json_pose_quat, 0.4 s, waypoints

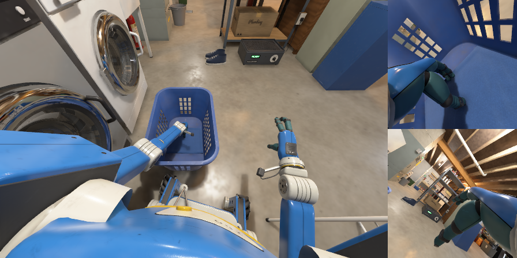R 489 -218 415, 79 4 -62, 62 3 79, 96, tips 15 -12 123, 21 106 124, 4 106 125. L 643 233 24, 0 0 -100, -99 -16 0, 62, tips 15 -8 124, 21 -85 125, 5 -85 126. Base. Head 15 54. Camera 121 19 855, 56 15 -81, 27 -96 0
{"right": {"position": [0.489, -0.218, 0.415], "rotation": [0.301, 0.620, 0.651, 0.318], "gripper": 0.096, "thumb": [0.015, -0.012, 0.123], "index": [0.021, 0.106, 0.124], "middle": [0.004, 0.106, 0.125]}, "left": {"position": [0.643, 0.233, 0.024], "rotation": [0.003, -0.763, 0.647, 0.000], "gripper": 0.062, "thumb": [0.015, -0.008, 0.124], "index": [0.021, -0.085, 0.125], "middle": [0.005, -0.085, 0.126]}, "base": [0.000, 0.000, 0.000], "head": [0.269, 0.950]}

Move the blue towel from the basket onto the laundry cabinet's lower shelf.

{"left": {"position": [0.641, 0.233, 0.022], "rotation": [0.002, -0.762, 0.647, 0.001], "gripper": 0.050, "thumb": [0.015, -0.014, 0.124], "index": [0.021, -0.080, 0.125], "middle": [0.005, -0.080, 0.126]}}
